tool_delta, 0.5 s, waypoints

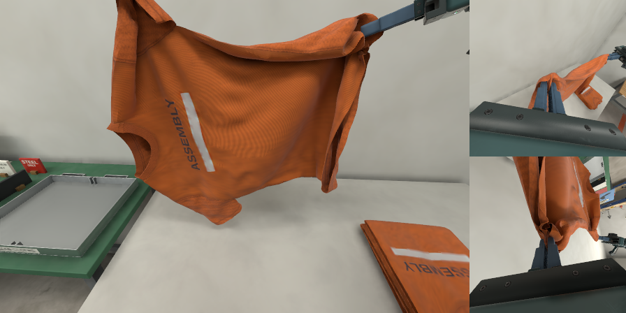R 252 -24 432, -72 38 58, -62 0 -78, 4. L -217 -93 453, 68 42 60, 66 0 -75, 5. Base. Head 3 30. Camera 1411, 0 50 87, 100 0 0

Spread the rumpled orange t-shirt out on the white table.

R500500500500500500496 L500500500500500500495 B525481500
